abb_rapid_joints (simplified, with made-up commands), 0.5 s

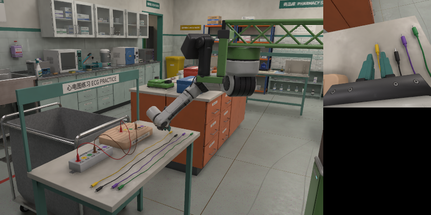R joints 59 85 -131 93 48 -90 -32, 786 -373 51, -9 -76 -64, -99 12 0, 19. Torso joints 446. Base. Camera 245 1114 625, 35 -90 -26, -93 -37 1
MoveAbsJ [59.4,84.7,-131.3,93.1,48.3,-90.1,-31.8], v10, fine, tool0;
g_MoveTo 18.9;
Set_torso [445.9];
Set_base [0.0,0.0,0.0];

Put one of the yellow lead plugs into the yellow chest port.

MoveAbsJ [62.3,77.8,-128.9,85.7,41.1,-88.2,-36.9], v100, fine, tool0;
Set_base [0.0,-0.1,0.0];
